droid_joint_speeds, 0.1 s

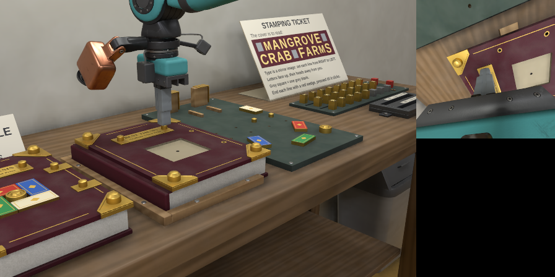R joints -13 13 91 0 76 -69, 766 164 57, 0 0 -100, -99 14 0, 0. Base. Camera 78 704 315, 68 -65 -32, -69 -72 -1

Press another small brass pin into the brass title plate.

[0.00, -0.02, -0.09, 0.00, 0.12, 0.00, 0.69, 0.000, 0.000, 0.00]
